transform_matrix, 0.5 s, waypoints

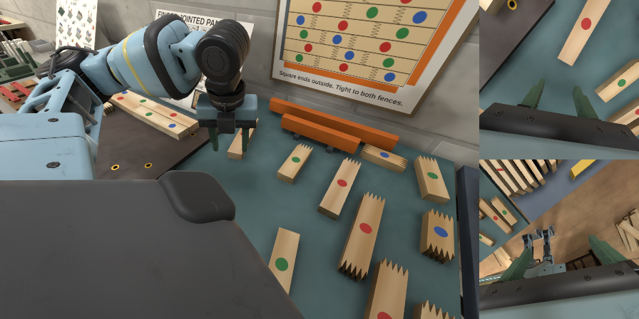R 305 -305 1158, 0 0 -100, 0 -100 0, 110. L 361 390 937, 7 9 -99, 82 -58 1, 55. Base. Head 57 44. Camera 181 69 1244, 39 61 -69, 84 -54 0
right matrix: 1.000 0.000 0.001 0.305 0.000 -1.000 -0.001 -0.305 0.001 0.001 -1.000 1.158; gripper: 0.110
left matrix: 0.574 0.816 0.072 0.361 0.811 -0.578 0.093 0.390 0.118 0.005 -0.993 0.937; gripper: 0.055
base: 0.000 0.000 0.000
head: 0.998 0.765

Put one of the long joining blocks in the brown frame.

right matrix: 1.000 0.000 0.001 0.305 0.000 -1.000 0.000 -0.306 0.001 0.000 -1.000 1.158
left matrix: 0.835 0.549 0.033 0.447 0.549 -0.836 0.014 0.200 0.035 0.007 -0.999 0.932
